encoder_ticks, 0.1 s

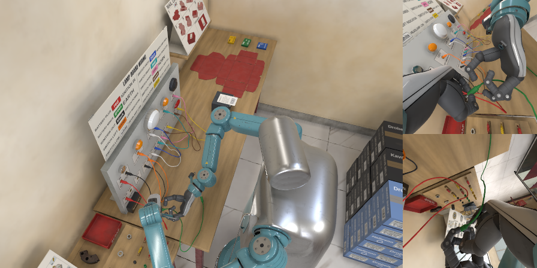R joints 84 17 -106 112 1 -38 -46, 465 127 220, 85 53 6, -34 63 -70, 13, tips 17 27 106, 17 67 108, 6 44 74. L joints 65 43 -56 106 76 -70 -7, 487 134 204, 0 0 -100, -50 87 0, 0, tips 18 -35 106, 19 -56 106, 7 -45 63. Torso joints 352. Base. Camera 157 573 1329, 20 -61 -77, -95 -32 0
3006,2242,840,3322,2056,1616,1526,13,17,27,106,17,67,108,6,44,74,2786,2541,1414,3253,2910,1250,1969,0,18,-35,106,19,-56,106,7,-45,63,352,0,0,2048

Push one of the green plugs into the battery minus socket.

3002,2227,840,3277,2053,1648,1523,13,17,27,106,17,66,108,6,44,74,2785,2542,1414,3253,2911,1250,1969,0,19,-48,99,22,-43,97,7,-45,63,352,0,0,2048
